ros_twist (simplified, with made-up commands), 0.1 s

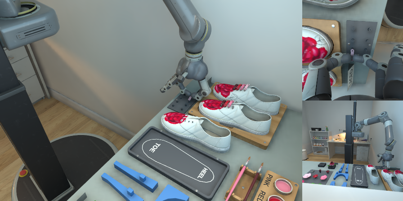R 447 -463 26, 0 0 -100, -18 98 0, 1, tips 0 -14 158, 30 115 165, 0 10 160, -30 118 162. Base. Camera -174 -943 645, 50 59 -63, 73 -68 -5

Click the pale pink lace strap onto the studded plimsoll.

twist: {linear: {x: 0.004, y: -0.019, z: 0.145}, angular: {x: -0.06, y: 0.00, z: 0.00}}
gripper: {position: 0.000}
thumb: {thumb_x: 0.000, thumb_y: 0.000, thumb_z: 0.000}
index: {index_x: 0.000, index_y: -0.019, index_z: 0.013}
middle: {middle_x: 0.000, middle_y: 0.000, middle_z: 0.000}
ring: {ring_x: 0.000, ring_y: -0.025, ring_z: 0.020}
cmd_vel: {linear: {x: 0.000, y: 0.000}, angular: {z: 0.00}}
